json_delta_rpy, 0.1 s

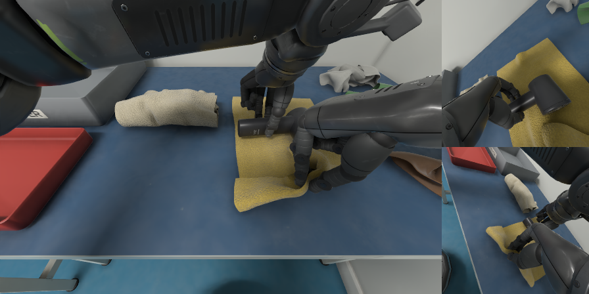R 441 -118 850, -8 1 -100, 80 59 -6, 0, tips 17 35 125, 25 50 126, 6 50 125, -10 43 56, -22 42 51. L 585 -95 818, -18 0 -98, -98 -10 17, 23, tips 15 -23 124, 25 -61 125, 7 -62 125, -10 -40 59, -21 -40 53. Base. Head 0 20. Camera 333 -2 1033, 66 0 -75, 0 -100 0

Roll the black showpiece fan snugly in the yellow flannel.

{"left": {"position": {"x": -2.1, "y": -2.6, "z": 0.8}, "rotation": {"roll": -0.2, "pitch": 0.0, "yaw": -0.6}, "grip": 0.09, "ring": {"ring_x": 0.2, "ring_y": -0.5, "ring_z": -1.0}}}
